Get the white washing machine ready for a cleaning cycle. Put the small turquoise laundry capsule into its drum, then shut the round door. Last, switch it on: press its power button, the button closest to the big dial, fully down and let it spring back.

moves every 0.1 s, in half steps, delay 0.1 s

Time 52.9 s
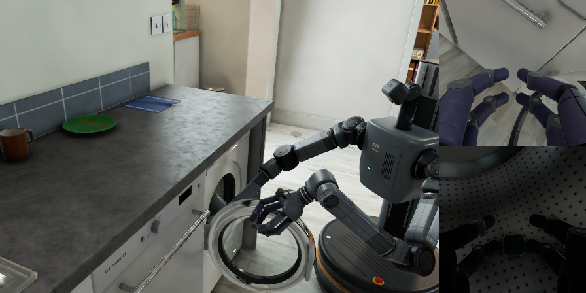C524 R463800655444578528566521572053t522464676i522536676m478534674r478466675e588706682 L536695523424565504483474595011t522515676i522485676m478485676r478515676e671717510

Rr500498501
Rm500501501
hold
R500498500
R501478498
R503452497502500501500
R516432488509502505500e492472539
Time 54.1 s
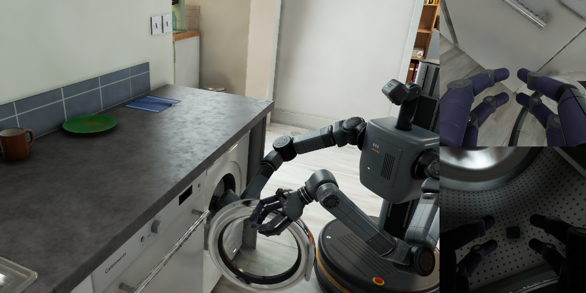C524 R480777647437567540565517574053t522464676i522536676m478536676r478464676e589699699 L536695523424565504483473595011t522515676i522485676m478485676r478515676e670717510

R601474488507498511500
R604480493507496511500
R604484502505494510500
R605488510503494509500
R603490518502494509500 L506500502506500495500
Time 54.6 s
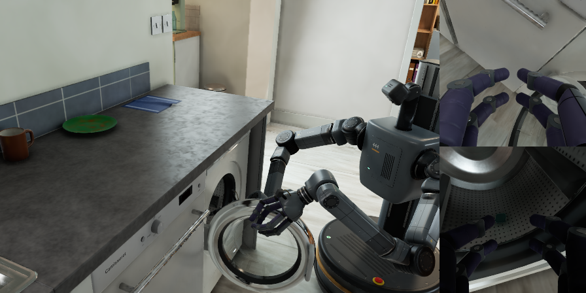C524 R508771646428558539559521578053t522464676i522536676m478536676r478464676e596698714 L536695523424565504483473595011t522515676i522485676m478485676r478515676e670717510

R603492526500494508500 L512504501514502489500
R601494534500492506500 L519508499522502483500
R598496542500490506500e536468561 L524514497525502480500
R596500549498490508500 L530520496527504481500
R592500556498490506500 L536524498527506481500
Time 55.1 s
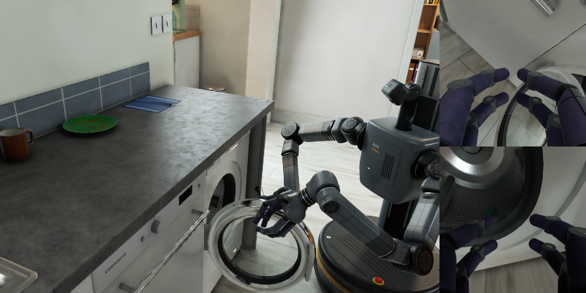C524 R536768656421553531550526583053t522464676i522536676m478536676r478464676e606690732 L543699524434573520480458589011t522515676i522485676m478485676r478515676e669717510

R589500560498490506500 L538528497527506481500
R585502565496490505500 L538532499528508481500e505512510
R582502568497490503500 L537532503528508481500e504516514
R582502570497488503500 L537530509528510483500
R579502571496488501500 L533526516527510485500
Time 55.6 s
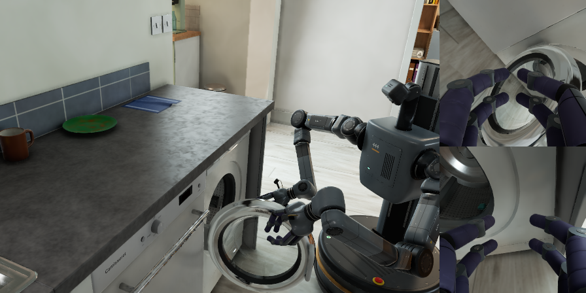C524 R559768673416550520539531587053t522464676i522536676m478536676r478464676e622675747 L554707525450574544477440576011t522515676i522485676m478485676r478515676e671720512

R577502571496490501500 L527520521529510488500
R569502562498492501500 L520514523524510490500
R557502552498492501500 L510508522517508492500e499502504
R534502533 L504502516510504495500e498498499
R513502512 Le501498498
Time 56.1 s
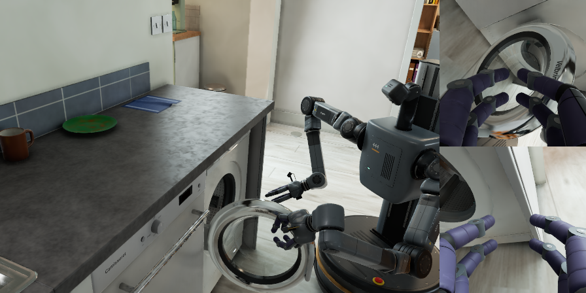C524 R576768688414550512532534588053t522464676i522536676m478536676r478464676e632658753 L559710531459568561477428565011t522515676i522485676m478485676r478515676e672722514

hold
hold
R498498499 L506500521
L511500541
L512500550499502502500
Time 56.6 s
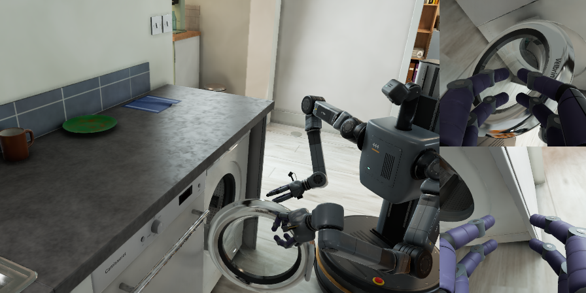C524 R576768688414550512532534588053t522464676i522536676m478536676r478464676e632658753 L560710535459568561477428565011t522515676i522485676m478485676r478515676e673724515

L514500552501502502500
L519500556502504507500e514526523
L521498563500506513500e521532527
L525500578499508518500e530538532
L526500589498508522500r500502500e535540535
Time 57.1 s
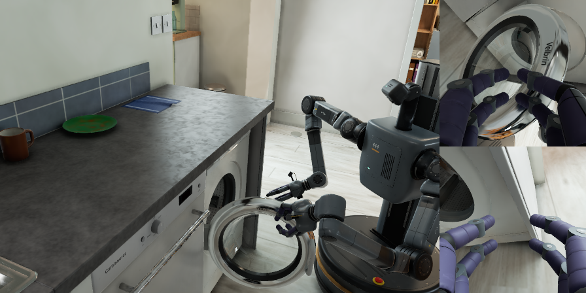C524 R576768688414550512532534588053t522464676i522536676m478536676r478464676e632658753 L565710553456564563487426566011t522515676i522485676m478485676r478514676e678731521

L524500597497508524500r500502501e536538540
L521500600496508526500e534536541
L517502603496508526500e534534541
L511504603497508524500r500501500e530528540
L505506604497508524500e525524541
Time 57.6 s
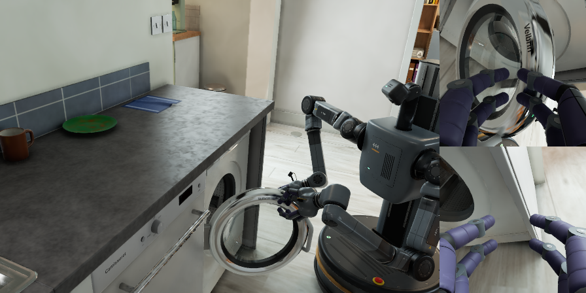C524 R576768688414550512532534588053t522464676i522536676m478536676r478464676e632658753 L570710581446555564509428569011t522515676i522485676m478485676r478516676e688741532

L501508602496506526500e524524540
L495508601494504527500e519520541
L487508600494504527500e511516541
L477510600494504527500r500499500e503510538
L469510597492504527500r500499500e493508538
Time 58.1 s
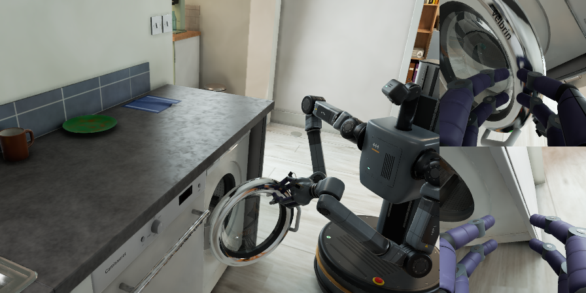C524 R576768688414550512532534588053t522464676i522536676m478536676r478464676e632658753 L567712609436544564530437572010t522515676i522485676m478485676r478516676e691746543

L460506592490504526500e482504539
L454506586490502526500e477500537
L453504576491500524500e476498532
L454504564494500521500e473496528
L457502552494500519500e474496524
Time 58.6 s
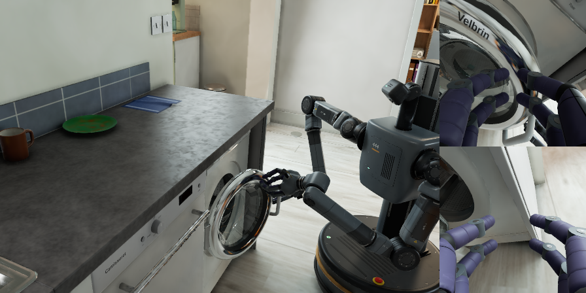C524 R576768688414550512532534588053t522464676i522536676m478536676r478464676e632658753 L555713632429533562544453576011t522515676i522485676m478485676r478515676e684745553

L460502542493500517500e475494522
L464502537494500513500
R500500500 L468502532495498511500
L470500524495498511500
L475500522495500509500
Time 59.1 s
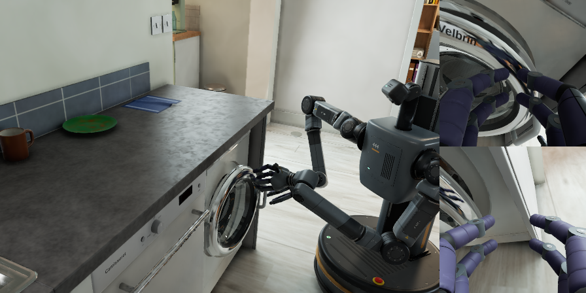C524 R576769688414550512532534588053t522464676i522536676m478536676r478464676e632658753 L545713642425527560549463579011t522515676i522485676m478485676r478515676e678743557

L478500518498500508500
L480500517498498508500
L481500515496498507500
L481500513496500507500
L481498513498500506500e488494511
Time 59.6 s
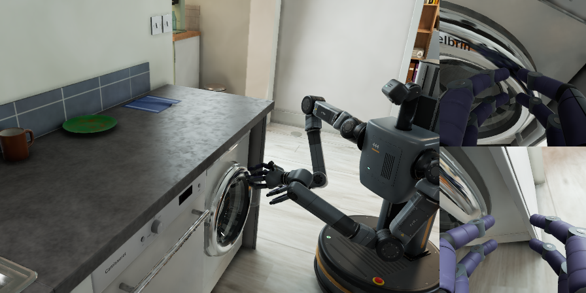C524 R576768688414550512532534588053t522464676i522536676m478536676r478464676e632658753 L539713646422524558551470580010t522515676i522486675m478485676r478515676e674742559

L479498515499500504500i500498501e485494514
L478496518497500503500e480492513
L473496519i500495504e476488512
L468496522i500494505e471484512
L467496521i500492506e469482514
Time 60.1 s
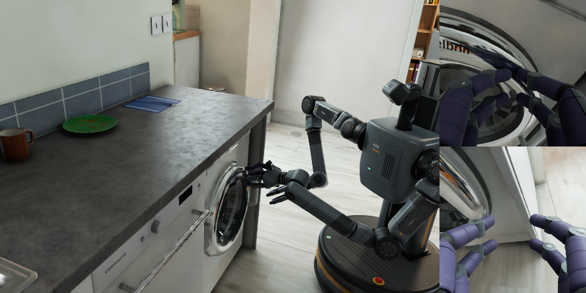C524 R576768688414550512532534588053t522464676i522536676m478536676r478464676e632658753 L536713648421522557551472581007t522515675i522489672m478485676r478515676e672741561

L473496519i500491507
Li500489508
Lt501501501i500487508
Li500485509
L483494516498504499500t501504501i500481509m500496500r500504500
